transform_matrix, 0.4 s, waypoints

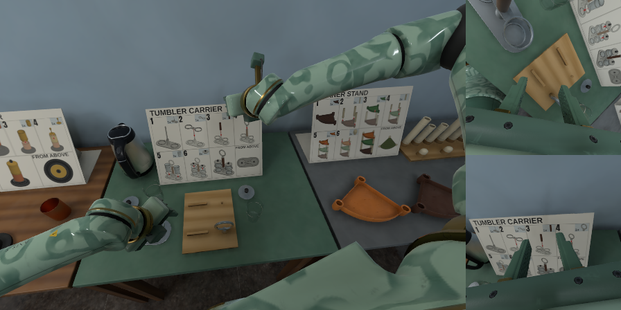R 548 -225 1142, 83 -5 -55, -5 -100 0, 40. L 375 55 951, 32 -27 -91, 38 -84 39, 50. Base. Camera 110 -30 1465, 61 -25 -75, -38 -92 0
right matrix: 0.554 -0.052 0.831 0.548 -0.026 -0.999 -0.045 -0.225 0.832 0.003 -0.555 1.142; gripper: 0.040
left matrix: 0.868 0.378 0.321 0.375 0.467 -0.841 -0.272 0.055 0.167 0.386 -0.907 0.951; gripper: 0.050
base: 0.000 0.000 0.000

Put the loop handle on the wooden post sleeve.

right matrix: 0.554 -0.051 0.831 0.548 -0.026 -0.999 -0.044 -0.225 0.832 0.003 -0.555 1.142
left matrix: 0.611 0.773 0.170 0.355 0.792 -0.596 -0.132 -0.021 0.000 0.216 -0.976 0.940
